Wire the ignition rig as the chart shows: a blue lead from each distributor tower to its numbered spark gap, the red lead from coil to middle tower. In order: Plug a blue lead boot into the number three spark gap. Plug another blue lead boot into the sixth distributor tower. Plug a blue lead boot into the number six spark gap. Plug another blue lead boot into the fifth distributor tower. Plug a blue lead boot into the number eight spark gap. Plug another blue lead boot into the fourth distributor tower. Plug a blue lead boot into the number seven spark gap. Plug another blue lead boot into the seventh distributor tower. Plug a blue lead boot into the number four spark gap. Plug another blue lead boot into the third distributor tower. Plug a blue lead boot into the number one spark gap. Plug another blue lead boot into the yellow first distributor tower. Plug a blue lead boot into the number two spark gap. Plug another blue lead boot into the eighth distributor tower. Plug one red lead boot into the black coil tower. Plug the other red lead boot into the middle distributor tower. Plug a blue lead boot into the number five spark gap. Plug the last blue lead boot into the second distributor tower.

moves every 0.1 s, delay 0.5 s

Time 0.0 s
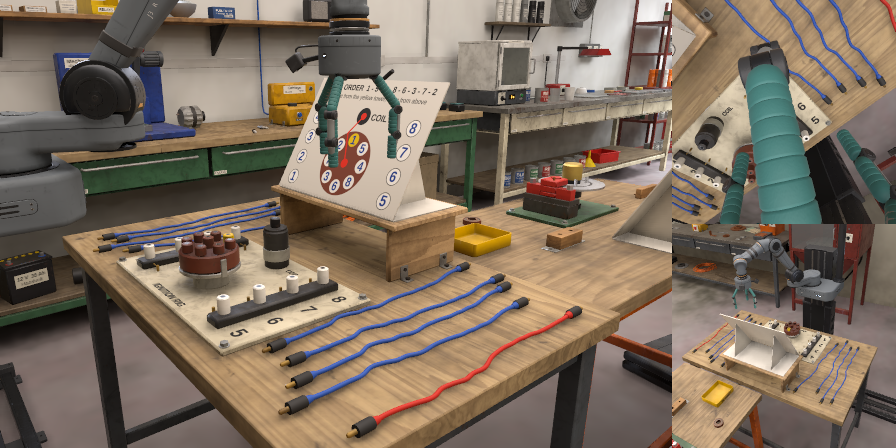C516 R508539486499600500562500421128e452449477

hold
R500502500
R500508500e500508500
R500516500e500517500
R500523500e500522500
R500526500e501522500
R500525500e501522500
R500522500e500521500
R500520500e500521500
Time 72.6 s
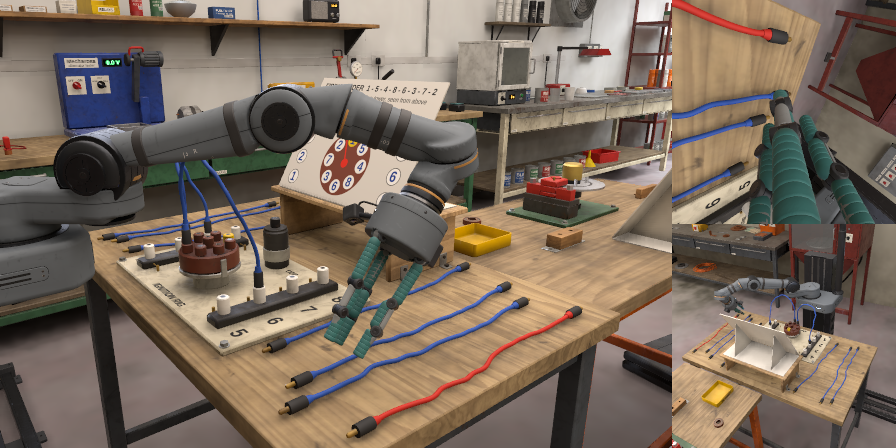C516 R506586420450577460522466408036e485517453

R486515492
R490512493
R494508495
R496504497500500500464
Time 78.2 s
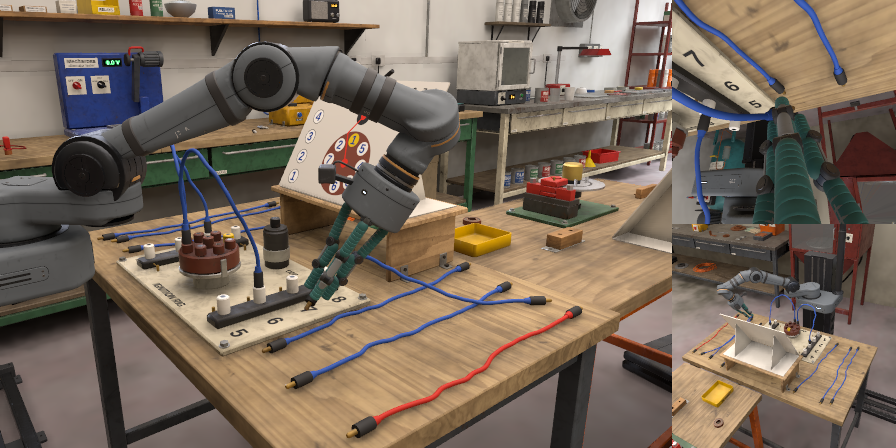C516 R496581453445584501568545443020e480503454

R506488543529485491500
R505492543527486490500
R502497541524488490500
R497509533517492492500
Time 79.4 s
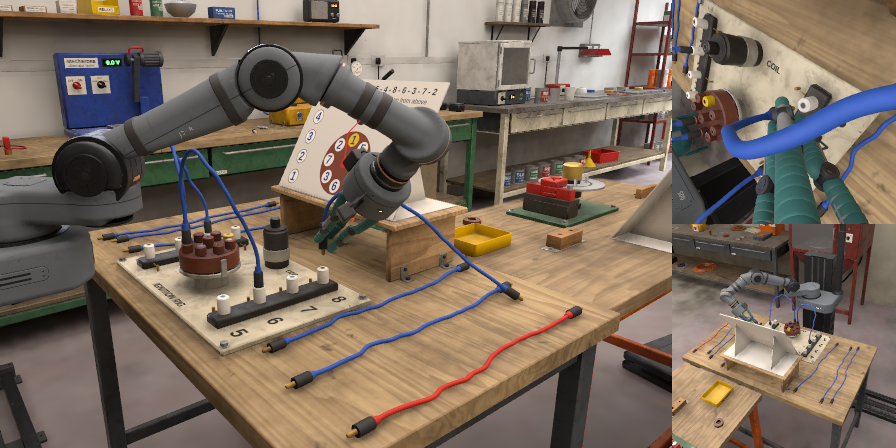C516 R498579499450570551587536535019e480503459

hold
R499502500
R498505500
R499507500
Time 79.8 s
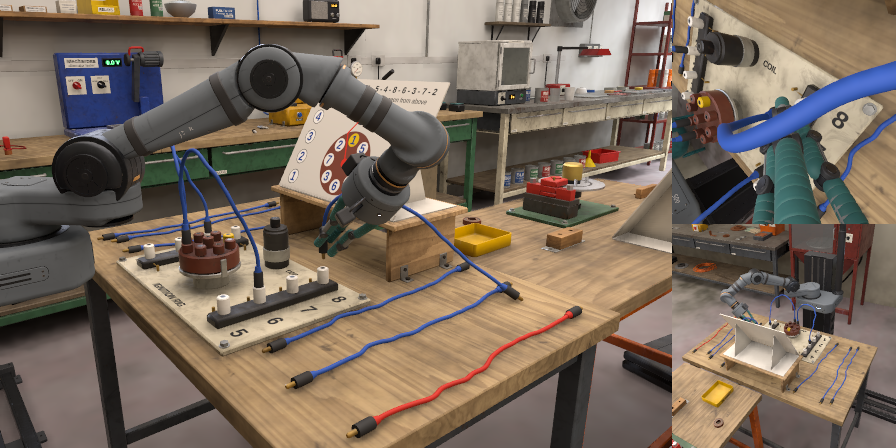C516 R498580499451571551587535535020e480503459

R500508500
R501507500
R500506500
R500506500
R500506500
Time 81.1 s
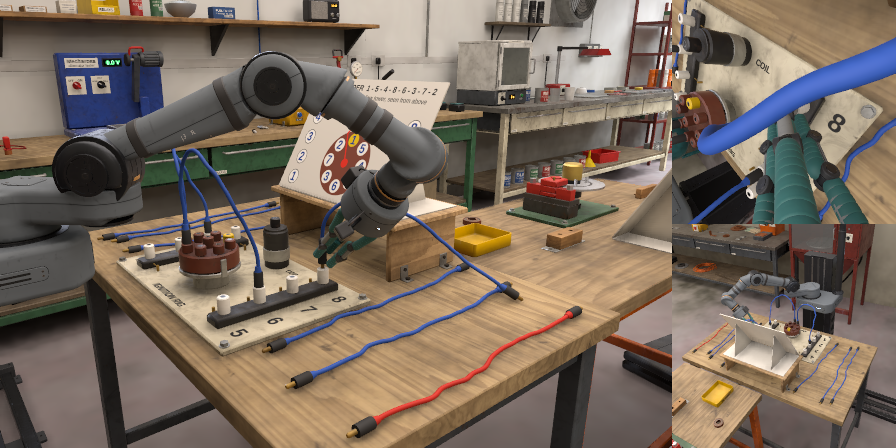C516 R498585499451570551587535535020e481506459

R500511499
R500512499
R500511499
R500510499
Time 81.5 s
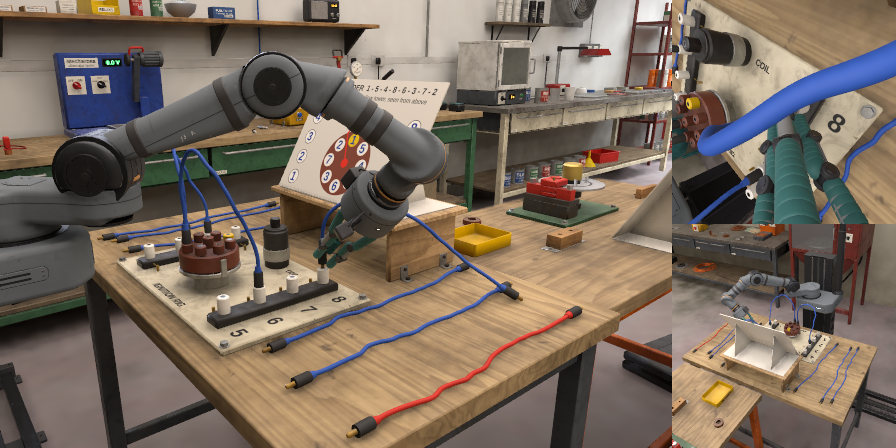C516 R498586499451570552587535535020e481506459

hold
hold
R500511499496499498500
R500512499495498498500
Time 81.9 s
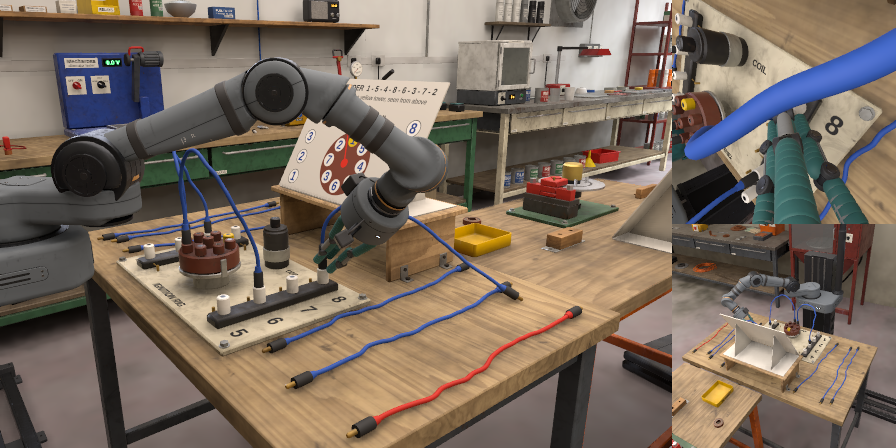C516 R498588499451569553587535535020e482508458

hold
R500510499497498498510
R499510499497499498506
R499510499497499498500
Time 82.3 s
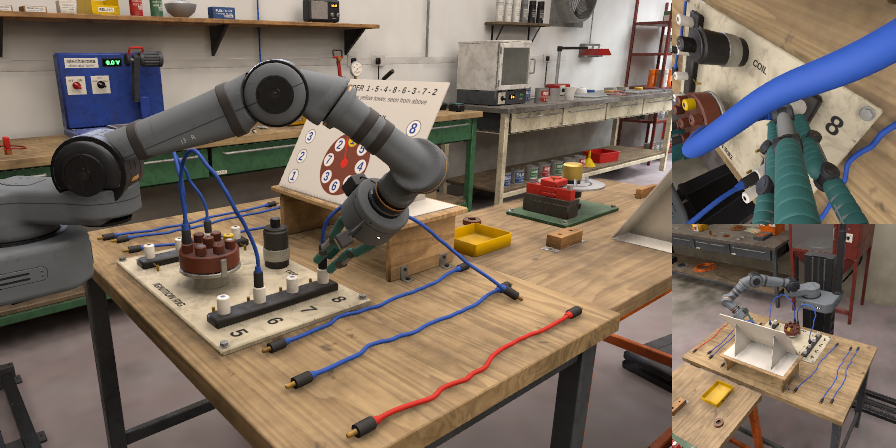C516 R498588499451569553587535535020e483509458

hold
hold
hold
hold
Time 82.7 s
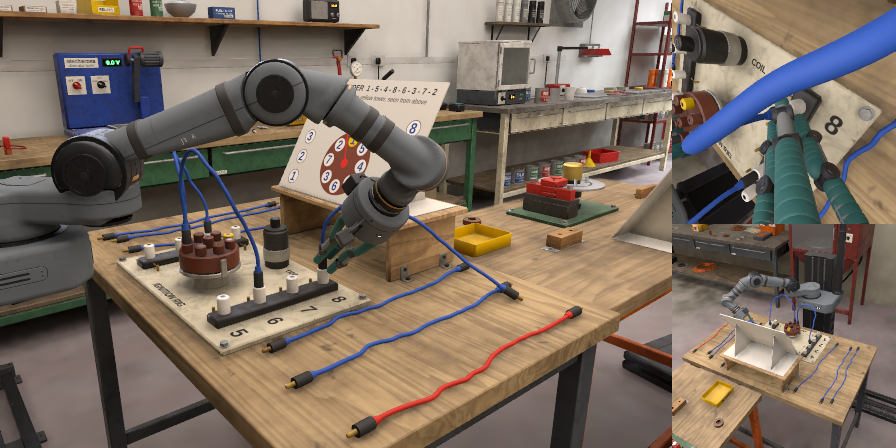C516 R498589498451571551587535535023e482508459

R500499500
R500498500
R504494496
R508488491500500500507
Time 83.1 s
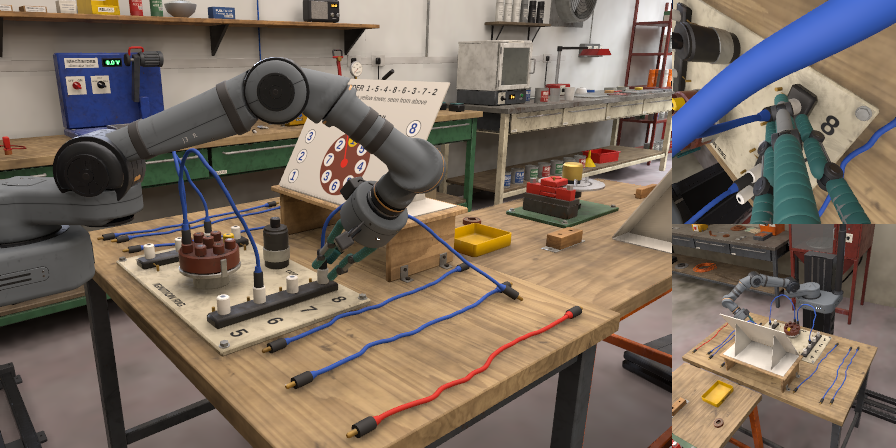C516 R498591499451572549587535535026e482508459

R514479485
R519472480499501501500
R523471475495508502500
R525475473490515504500
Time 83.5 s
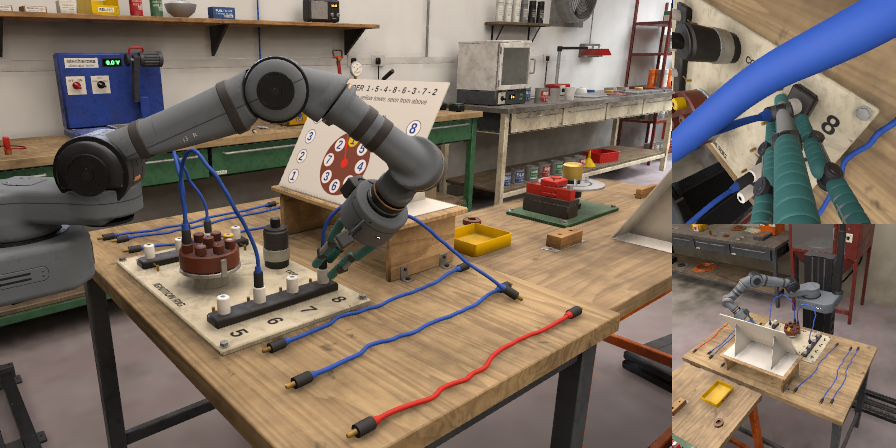C516 R498590498451572549587535535026e482507460

R521486476486522506500
R515498482484526507500
R512502484484528507500
R512502485484529506500
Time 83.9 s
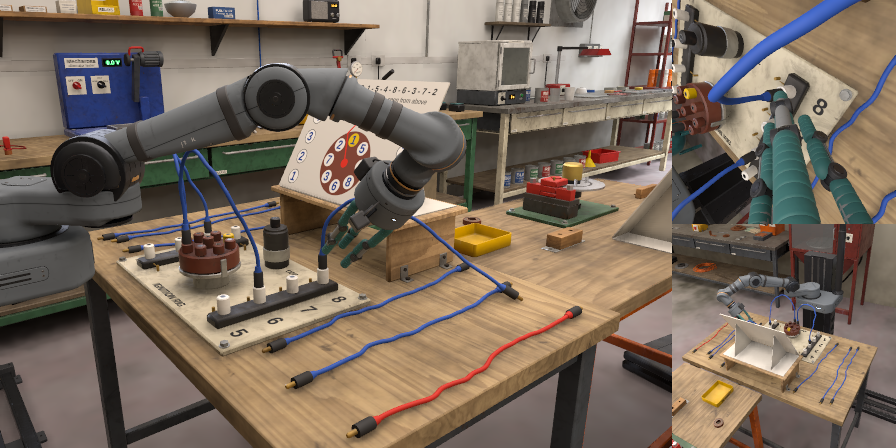C516 R505580491452573548588536532033e483510456

R513502485485530505500
R513502486486530505500
R513502489488530504500
R514502492489531504500
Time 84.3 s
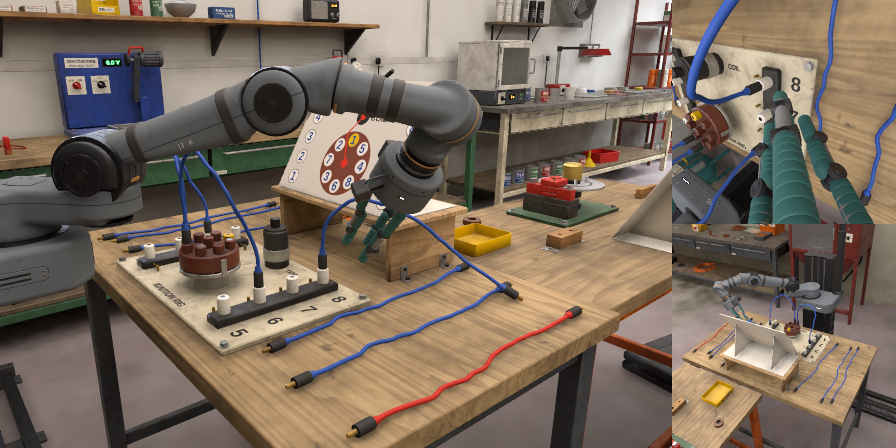C516 R513575482462580546588546493033e483511451

R514502495490532504500
R515502497491532503500
R516503501492532502500
R517503503494533502500
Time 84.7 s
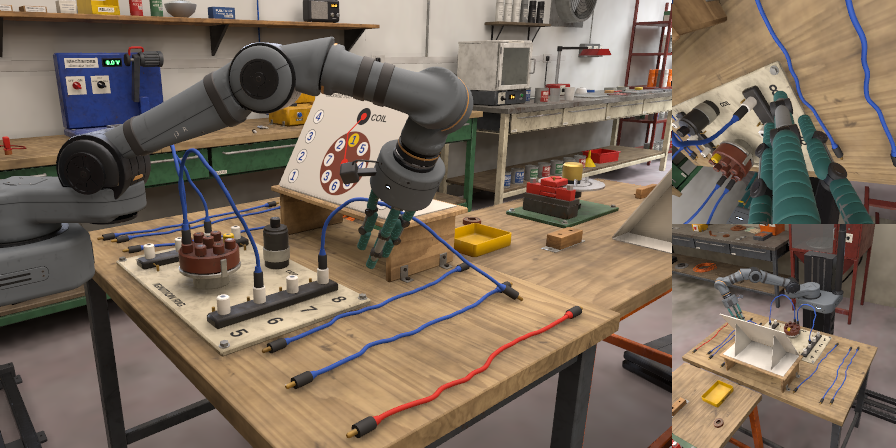C516 R519576475475587542570546445033e480503451

R517503506495533502500
R518503507496533502500
R518503508498534501500
R518503508499534501500
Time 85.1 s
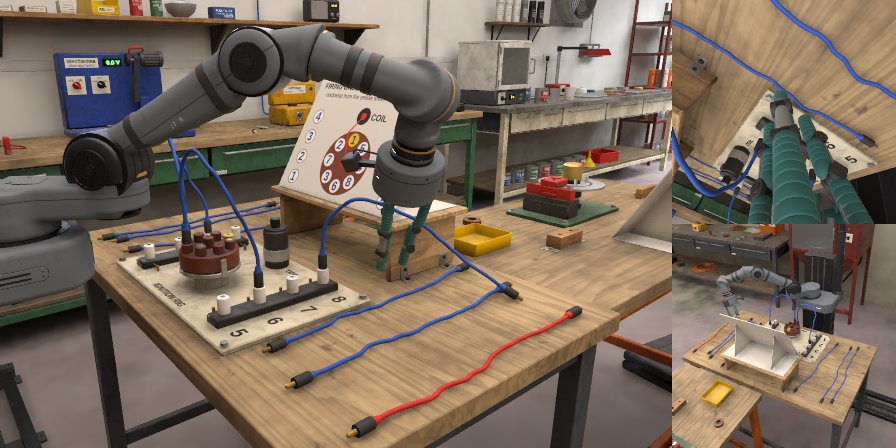C516 R525577473490592538533539414033e476498455

R517503509500533500500
R518503509501533499500
R518503508502533499500
R518502508504533499500
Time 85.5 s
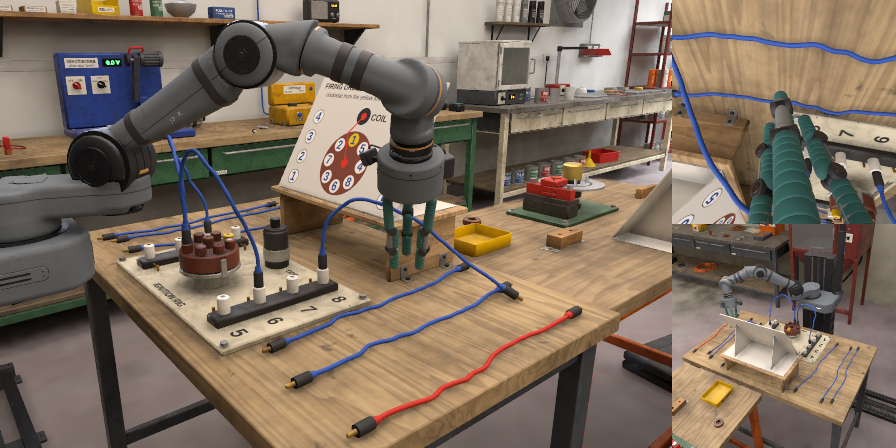C516 R533579476504594533485533407033e473495461

R518503508505533498500
R517503508506533498500
R517503509508533497500
R518503509509533496500
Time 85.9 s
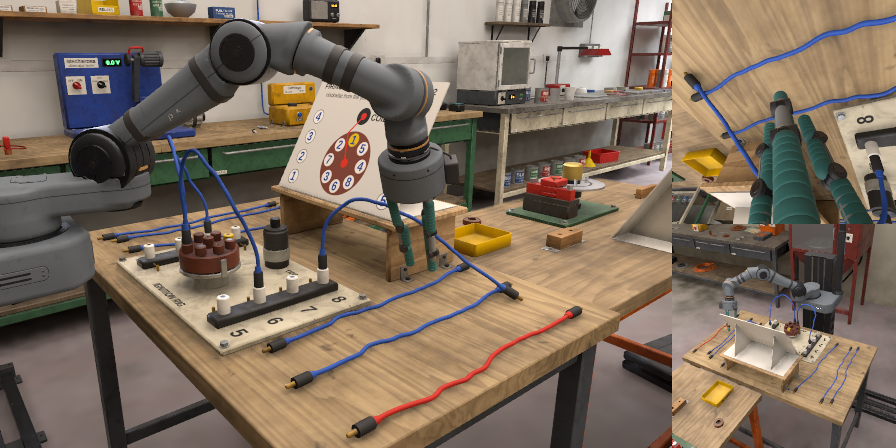C516 R541580480519594527442533426033e470495468

R517503508510532496500
R517502509511531496500
R517502508512530496500
R517503508513529495500
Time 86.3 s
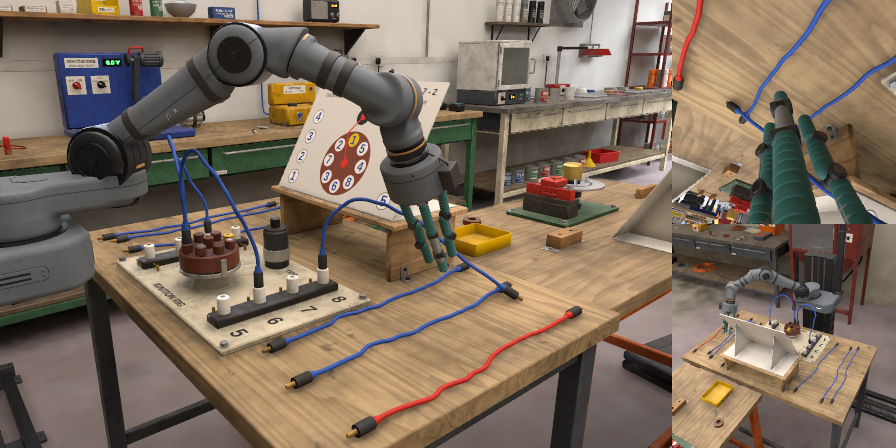C516 R549582484533592522414539466033e468495474

R515502507512526495500
R512502507510521496500
R509501504508515497500
R506501503506510497500
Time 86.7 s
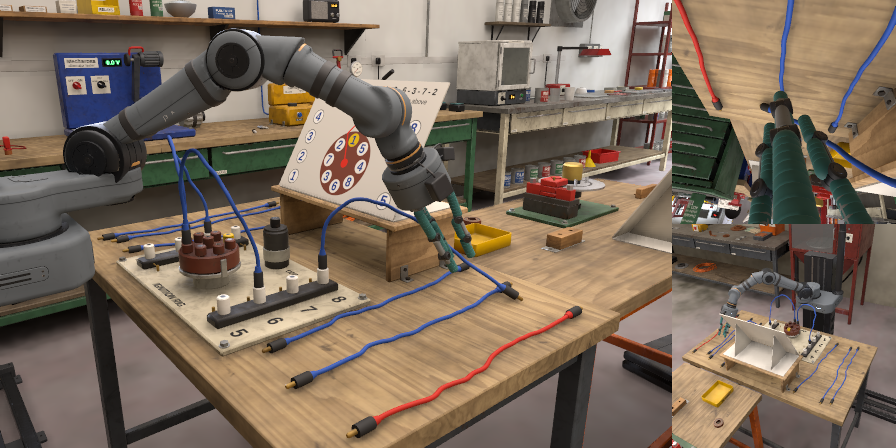C516 R556583488548586517412545516033e466497480

R503500501
R501500501
hold
hold
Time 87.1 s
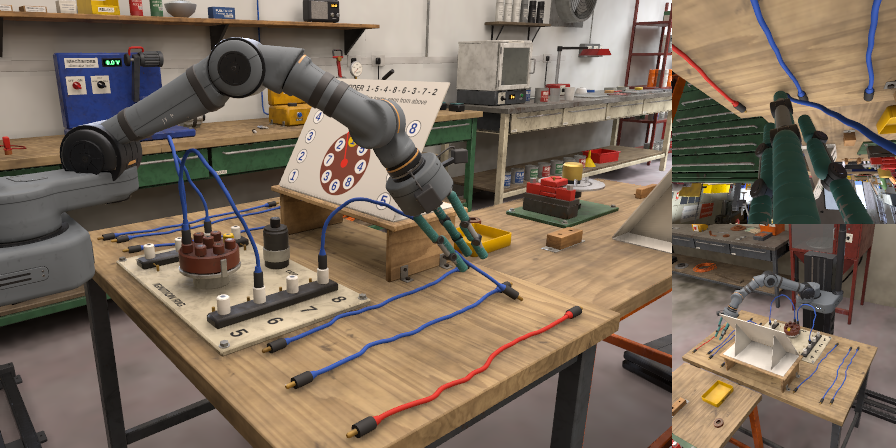C516 R562584491558581512427544553033e465500485

R507506502501501500500
R516513504503501500500
R524519506504501500500
R529521506505501500500
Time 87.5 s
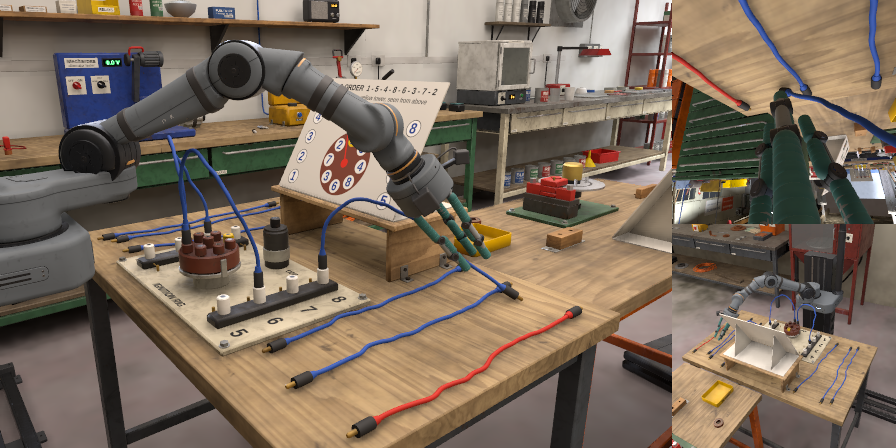C516 R564584491560579511432543559033e465501486

R528521507505501500500
R524521506
R519519505502500499500
R515515504
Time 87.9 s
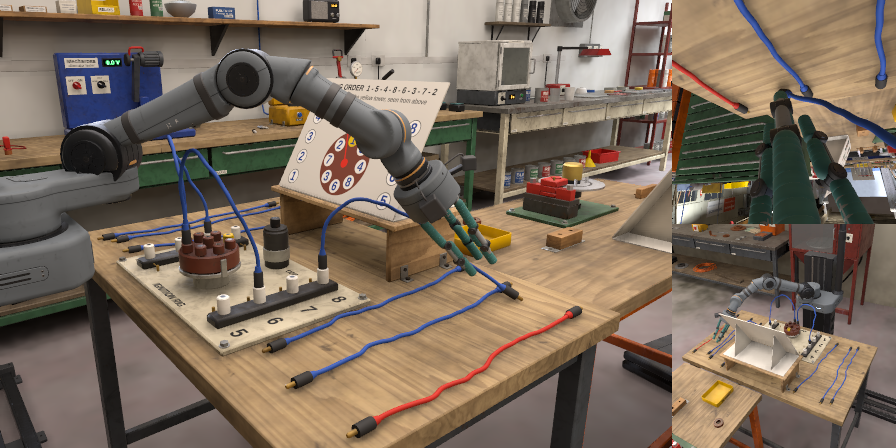C516 R568588492560579512432541561033e468505486

R510509503
R506505502500500499467
R503502501
R501502501
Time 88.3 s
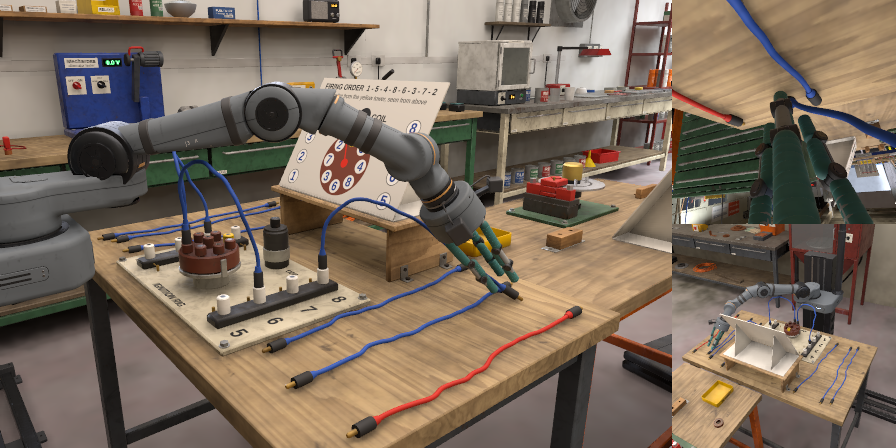C516 R579597495559579516433538564033e478517483

R501501500
R501501500
hold
hold
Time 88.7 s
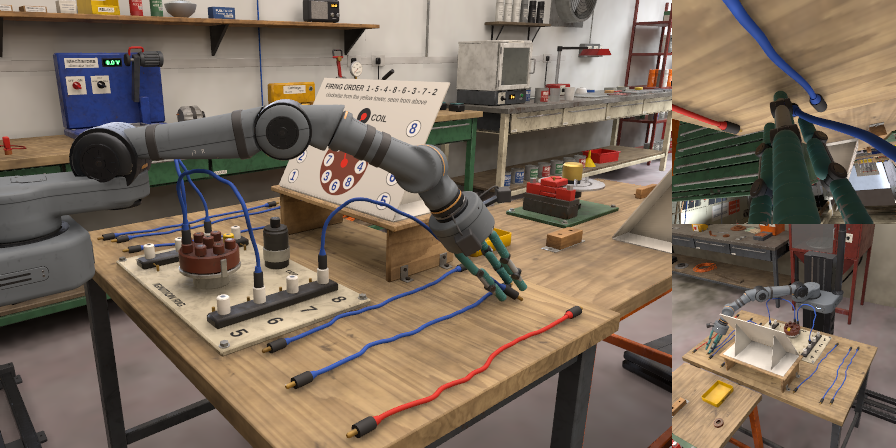C516 R582601496560579516433538564031e482524482

R500500500
R500499500
R500497500
R500495500
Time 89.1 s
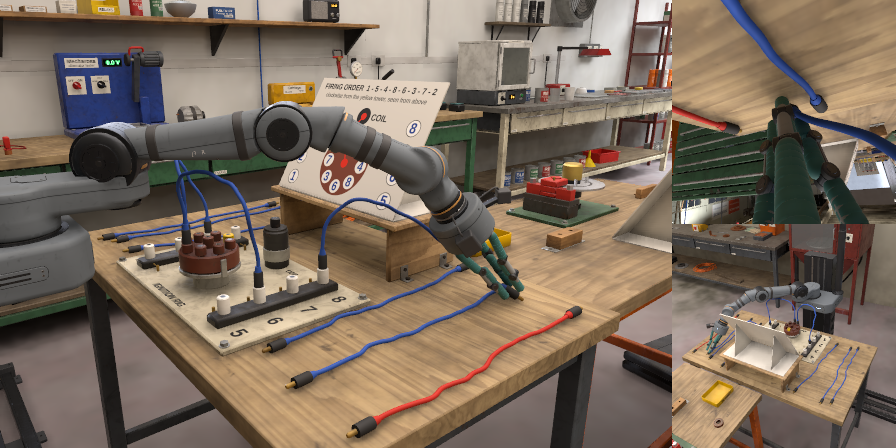C516 R583601496560578516433538564020e482525482

R500491500
R500487500
R500483500
R500482500
R500485500
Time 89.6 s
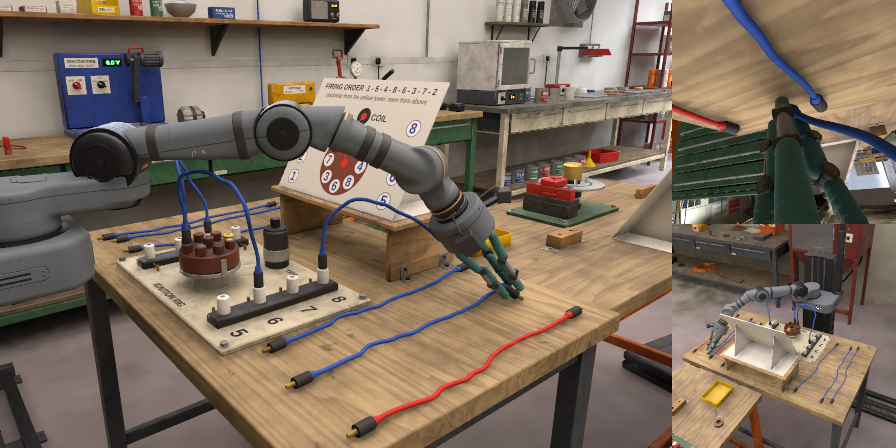C516 R583601496560578516433538564020e482525482

R500488500
R500493500
hold
hold
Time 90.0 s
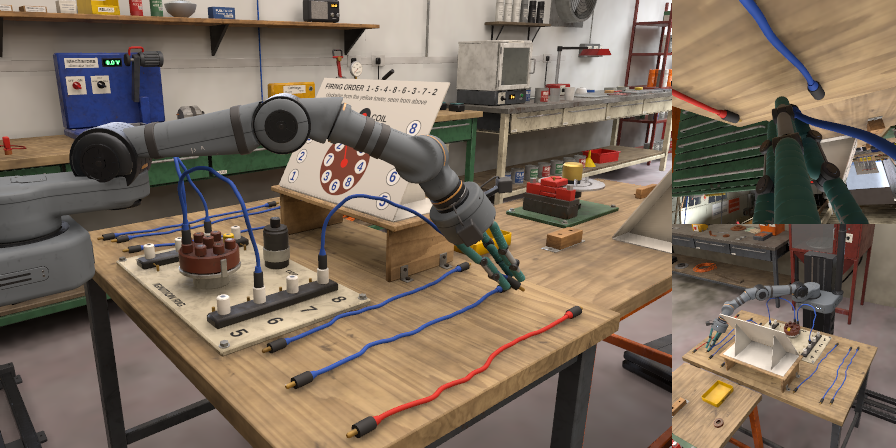C516 R583595496560578516433538564020e481521482

hold
hold
hold
hold
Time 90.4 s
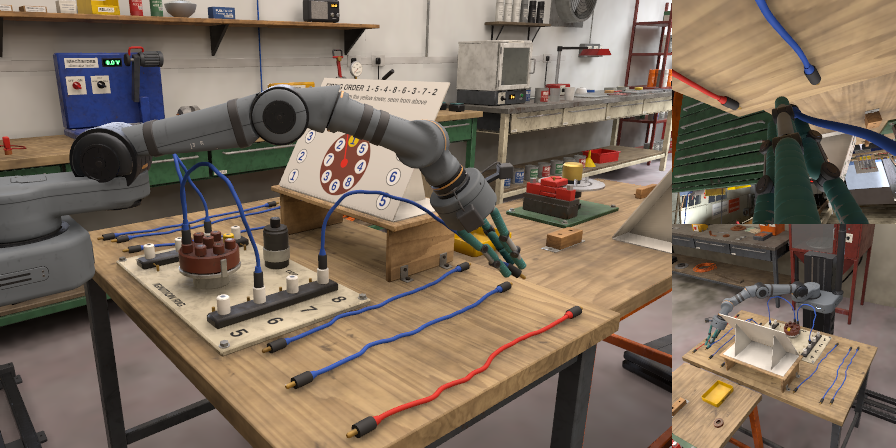C516 R583590496560578516433538564020e481518482

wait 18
R484497499496496502500
R466494497491492505500
R450490497486488508500
R441489497483486511500
R436488496483484512500
R436488495484483513500
R436489496484483514500
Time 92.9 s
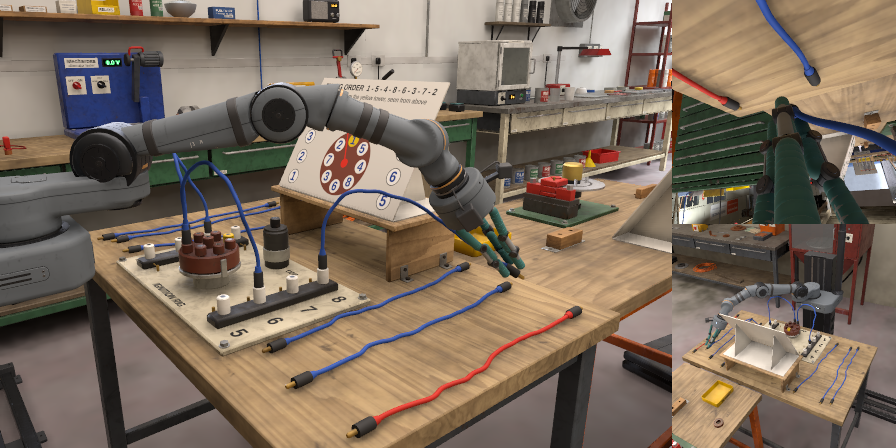C516 R581590495559579516431539562020e479516482

R436489497485483514500
R437488501486482515500
R436487504487482516500
R437488508488482516500
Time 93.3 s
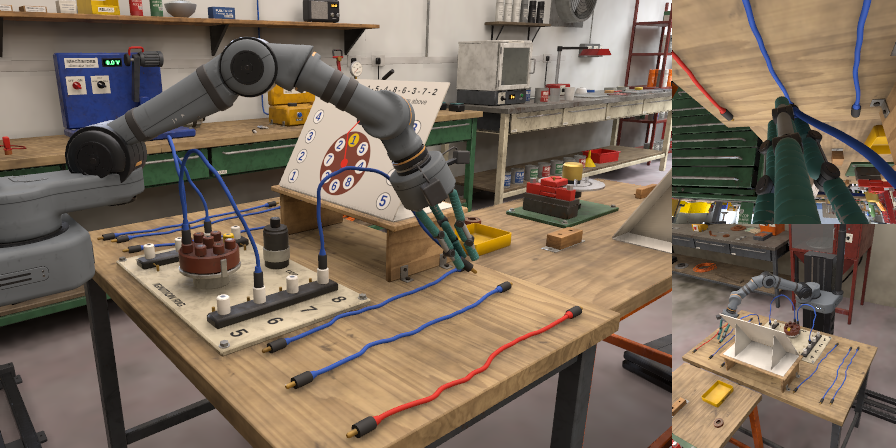C516 R557585494547588508417541537020e467498487

R438488511488481516500
R439487515489481517500
R440487519491481517500
R441487523492481518500
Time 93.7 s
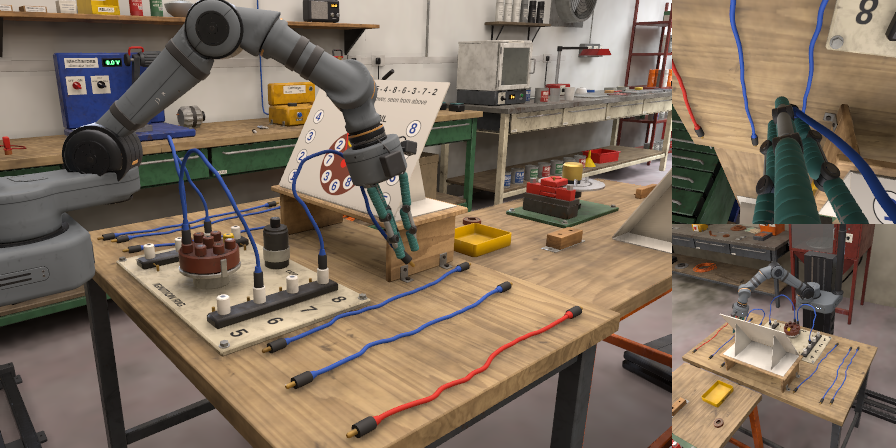C516 R529579493529596498404529505020e454484492

R440487526493481518500
R441487527494481519500
R442487527495482519500
R443487525496483519500
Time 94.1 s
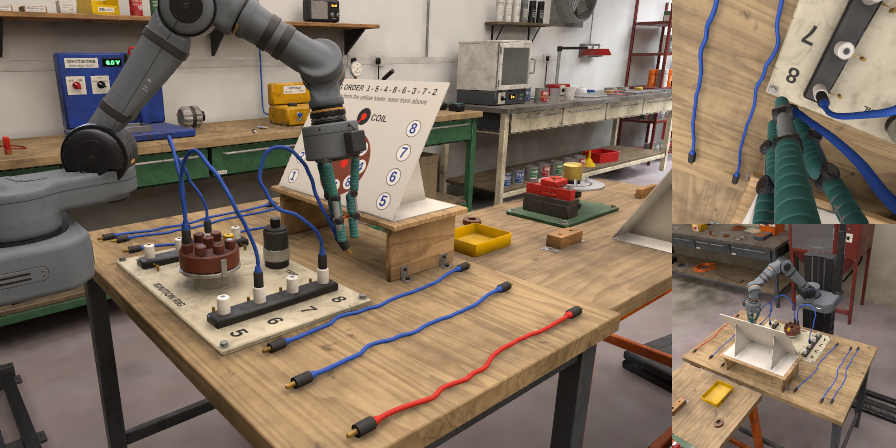C516 R503573497510599487404506474020e442476498

R443490519497484518500
R445496503498488514500
R451503486499492510500
R462508476
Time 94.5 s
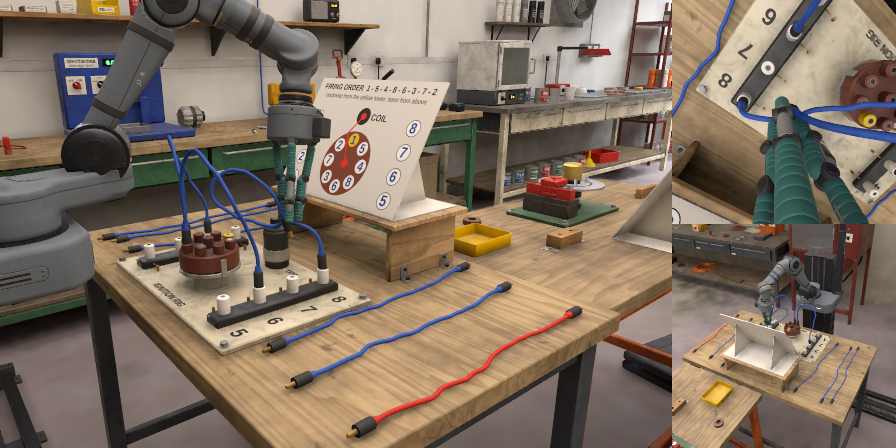C516 R477567507491597476417480448020e433472505

R474510475
R485509483
R492507491499500501500
R497504496
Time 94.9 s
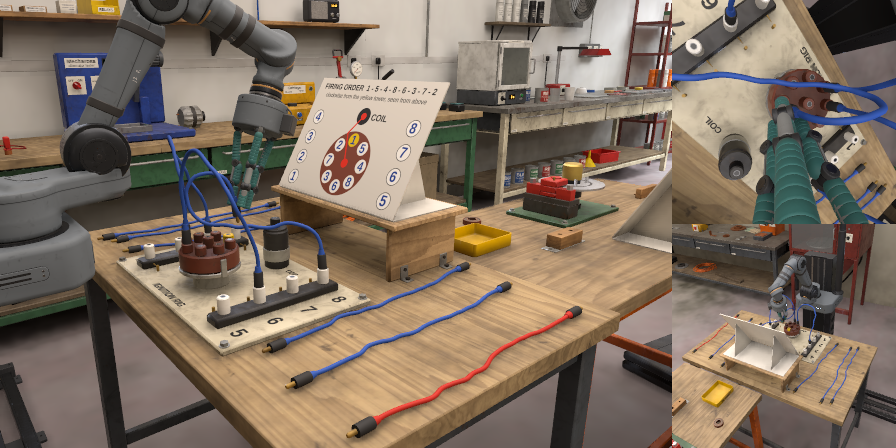C516 R453563514475591467438459433020e425470510

hold
R500500499
hold
hold
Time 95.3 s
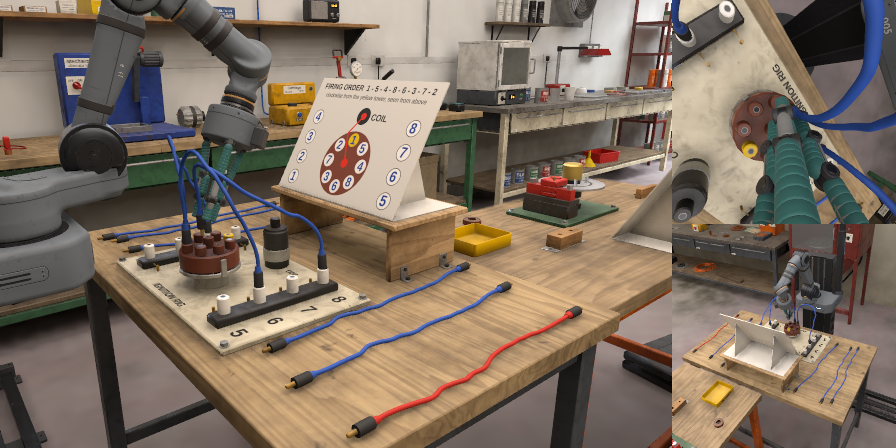C516 R441567504472590467442457431020e417467506

hold
R500502502
R500503504
R500505504
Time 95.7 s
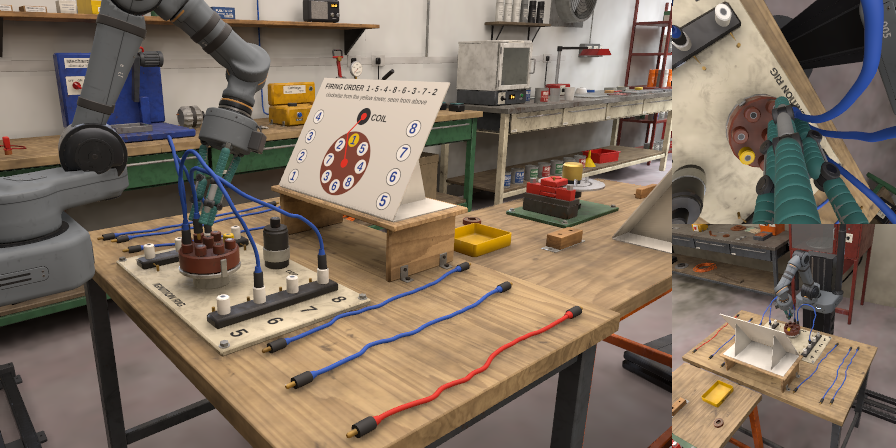C516 R440568503472590466442456431020e418467506

R500506502
R500505500
R500505500
R500506500
R500506500
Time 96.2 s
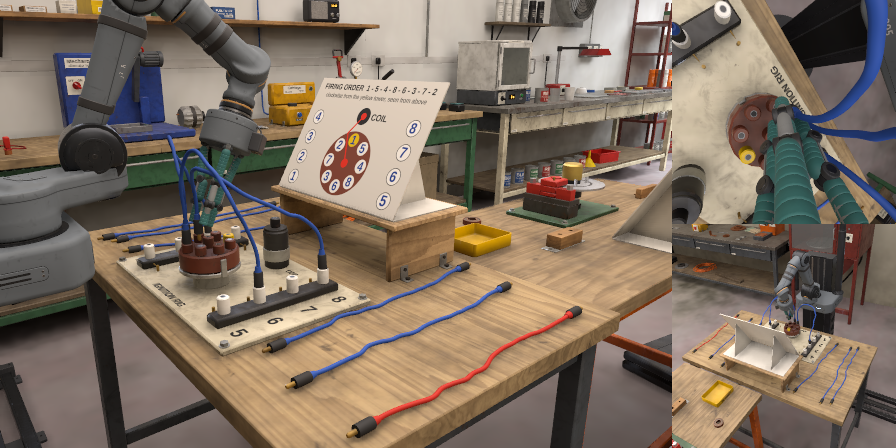C516 R440569504471590466442456431020e418467507

R500504500
hold
hold
hold
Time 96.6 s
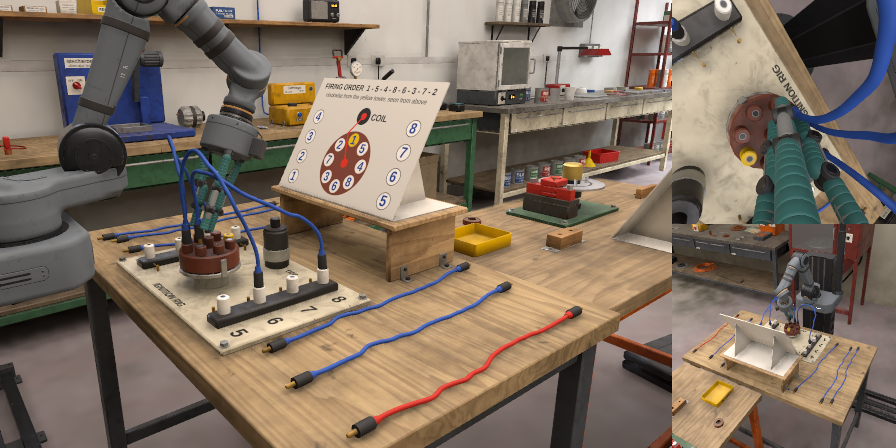C516 R440571504471590466442456431020e419468508

R500505501
R500508501
R500509501
R500510501
R500511501
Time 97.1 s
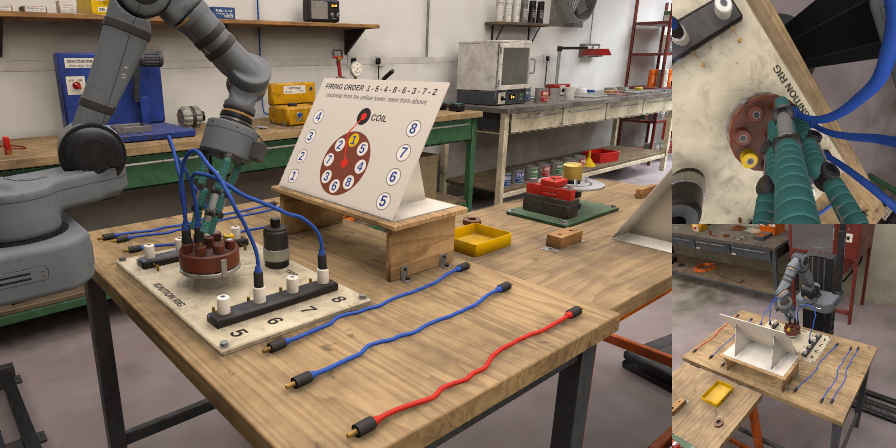C516 R440573504472590466442455431020e420469508

R500509501
hold
R500509501502500499500
hold
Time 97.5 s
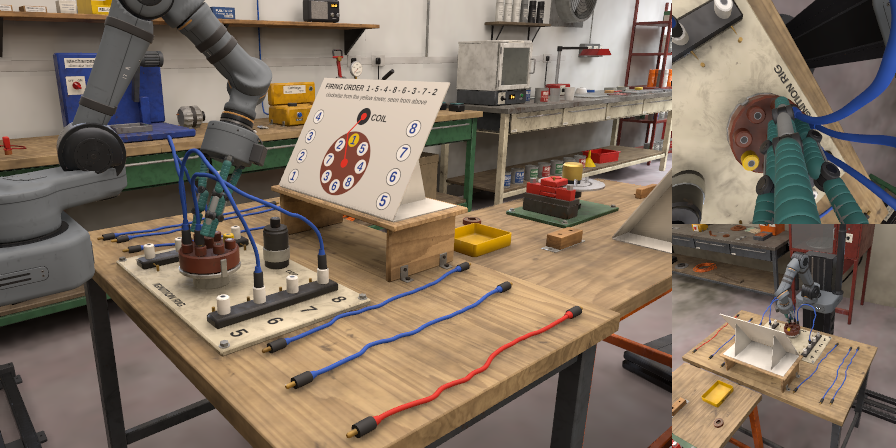C516 R440574504471589465442455432020e421469509

hold
hold
hold
hold
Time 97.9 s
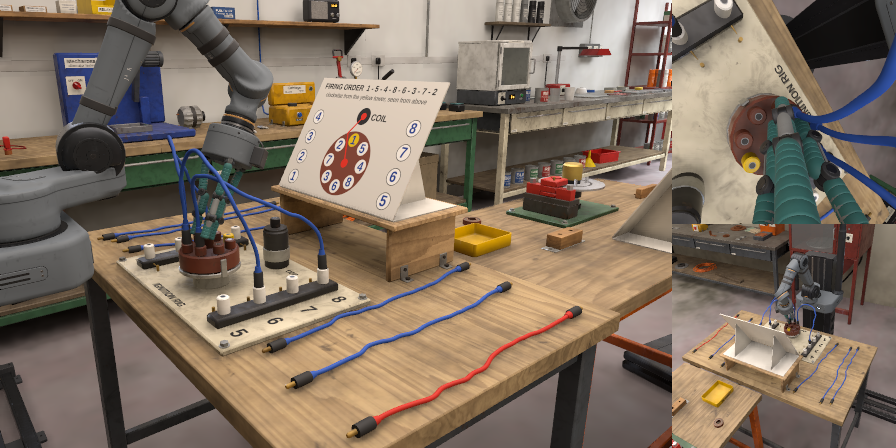C516 R440575504471589465443454432020e423470510

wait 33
R500510502503500499500
hold
R500509502
R500507502503500499510
R500507502503500499506
hold
hold
hold
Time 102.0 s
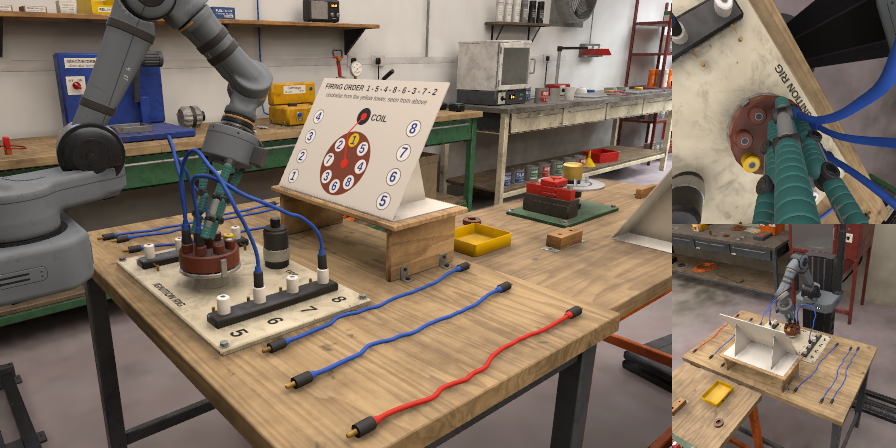C516 R440575504471589466443455432020e422470509

R500500500
hold
R500499500
R500498501
